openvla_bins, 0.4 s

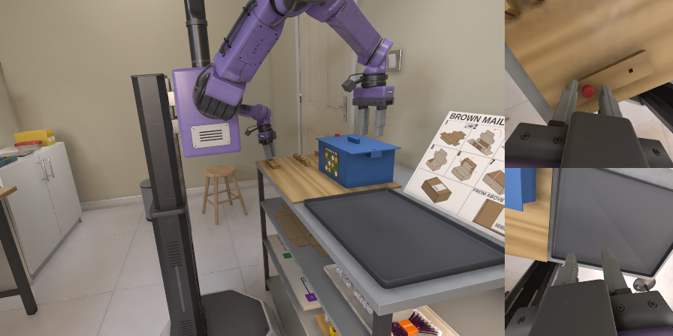R 335 -104 828, 7 95 29, 59 20 -79, 36. L 89 -59 1427, 22 95 21, -41 29 -87, 34. Base. Camera 407, -7 -96 -29

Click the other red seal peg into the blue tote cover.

128 128 128 128 128 128 99 128 130 129 128 128 128 91 128 128 128
